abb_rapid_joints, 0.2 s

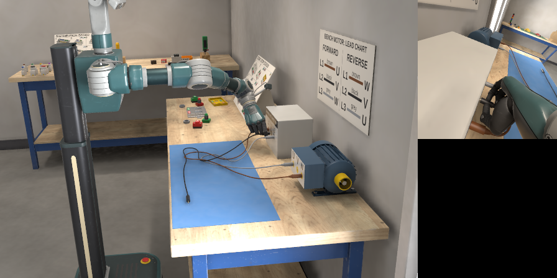R joints 91 -1 -119 55 -106 92 -23, 676 -30 884, 33 -2 -95, -3 -100 1, 1, tips 18 35 106, 19 57 108, 6 45 63, -10 43 56, -22 42 51. Torso joints 681. Base. Camera 300 -1788 1502, 8 94 -33, 99 -9 -4
MoveAbsJ [91.4,-0.7,-118.8,55.2,-106.3,91.5,-23.1], vmax, fine, tool0;
g_MoveTo 0.9;
Set_thumb [18.3,34.9,106.0];
Set_index [18.5,56.5,108.0];
Set_middle [6.3,45.1,62.5];
Set_ring [-10.1,42.8,55.7];
Set_little [-21.8,42.3,50.6];
Set_torso [680.5];
Set_base [0.0,0.0,0.0];

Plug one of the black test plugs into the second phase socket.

MoveAbsJ [90.7,-2.1,-118.8,51.3,-106.4,90.8,-25.4], vmax, fine, tool0;
g_MoveTo 0.6;
Set_thumb [20.4,50.5,98.5];
Set_index [21.6,41.6,99.1];
Set_middle [6.3,45.2,62.5];
Set_ring [-10.2,43.0,55.3];
Set_little [-21.1,41.5,51.4];
Set_base [-0.2,-0.1,0.0];
